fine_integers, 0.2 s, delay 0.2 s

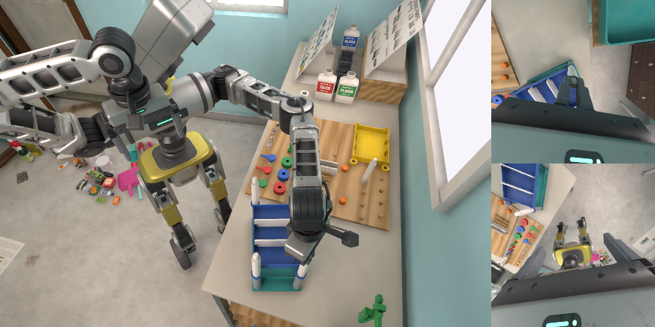R 280 -75 500, 0 0 -100, 0 -100 0, 110. L 606 122 279, 16 5 -99, 34 -94 1, 12. Base. Camera 737 -102 929, -54 30 -78, 52 85 -4
27982,-7474,49971,-31405,3,-16,11000,60608,12204,27883,-30629,-5456,-2538,1233,0,0,0

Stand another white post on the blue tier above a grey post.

28133,-7447,49936,-31409,5,1,11000,60538,12148,27936,-30673,-5399,-2347,2933,11,4,1
